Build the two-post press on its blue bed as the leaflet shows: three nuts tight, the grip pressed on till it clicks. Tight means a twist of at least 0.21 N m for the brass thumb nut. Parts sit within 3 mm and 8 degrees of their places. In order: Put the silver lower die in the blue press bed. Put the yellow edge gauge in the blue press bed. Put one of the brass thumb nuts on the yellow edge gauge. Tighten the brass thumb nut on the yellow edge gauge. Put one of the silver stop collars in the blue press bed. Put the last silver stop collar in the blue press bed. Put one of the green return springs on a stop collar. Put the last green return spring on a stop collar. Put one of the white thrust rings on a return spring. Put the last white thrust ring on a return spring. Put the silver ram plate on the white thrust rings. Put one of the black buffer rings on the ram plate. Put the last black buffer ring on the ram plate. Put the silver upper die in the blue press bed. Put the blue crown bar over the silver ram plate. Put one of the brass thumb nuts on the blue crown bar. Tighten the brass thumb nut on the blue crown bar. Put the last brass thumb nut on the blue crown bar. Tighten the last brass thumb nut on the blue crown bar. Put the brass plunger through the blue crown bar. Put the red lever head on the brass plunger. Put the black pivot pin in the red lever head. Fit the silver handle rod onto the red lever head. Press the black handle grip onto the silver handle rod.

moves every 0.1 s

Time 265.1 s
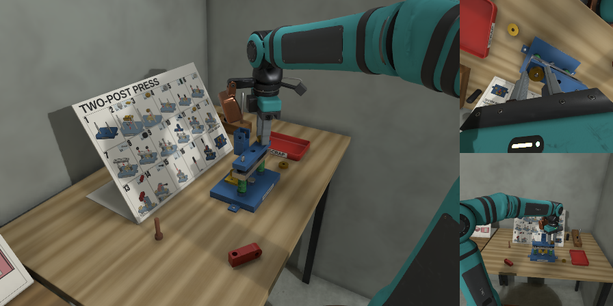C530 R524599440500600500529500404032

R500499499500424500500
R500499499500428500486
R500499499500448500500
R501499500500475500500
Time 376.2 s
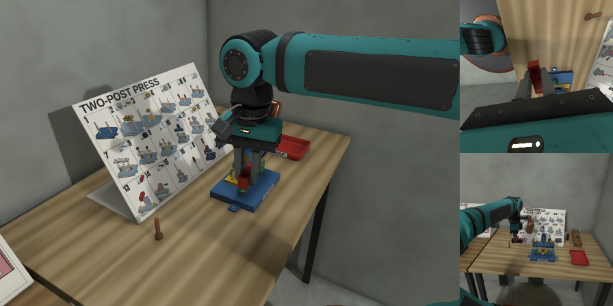C530 R510589383500600500406500534019

R504478525500475500500
R504479526501475500500
R505481527500475500500
R505482527501475500500
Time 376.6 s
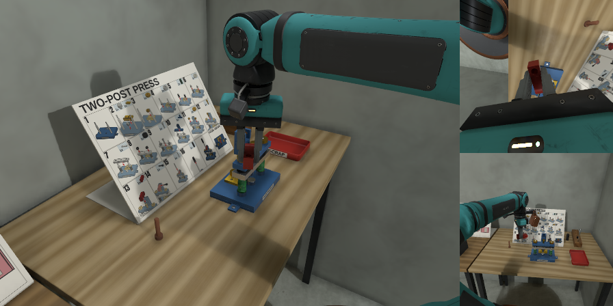C530 R512583391500600500400500507019

R505483528500475500500
R505484529501475500500
R505486530500475500500
R506487531500475500500
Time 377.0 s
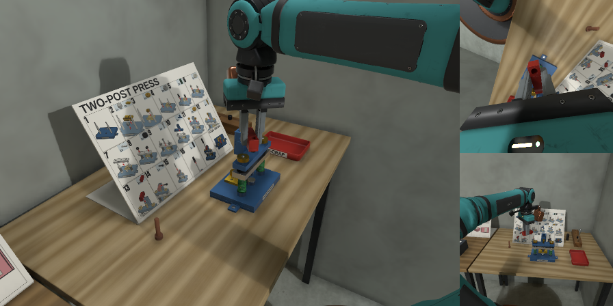C530 R513578400500600500402500479019

R506489531500475500500
R506491532501475500500
R506493532501475500500
R506494533501475500500
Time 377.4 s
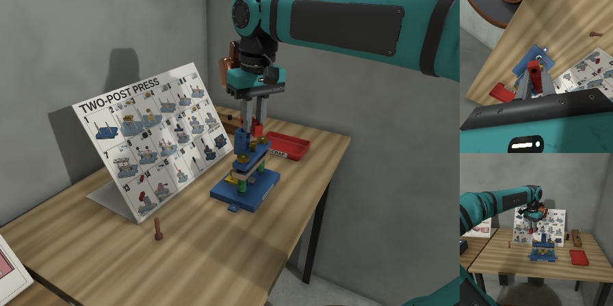C530 R515576410500600500412500453019

R505497532500475500500
R506500532500475500500
R506504532500475500500
R506507530501475500500
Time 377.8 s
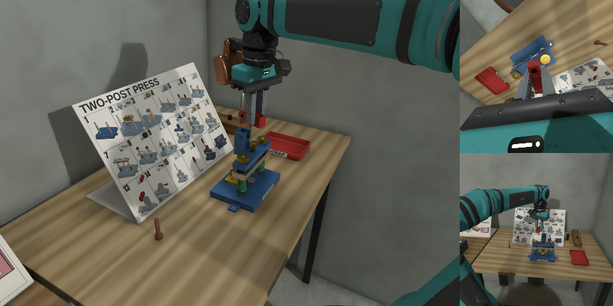C530 R516576419500600500425499433019

R505513527501476500500
R504518522501476500500
R503521515500481500500
R502521509500486500500
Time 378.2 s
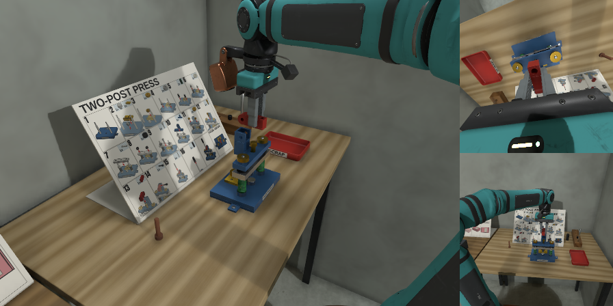C530 R517582427500600500447500415019

R501514503
R501507501
hold
hold
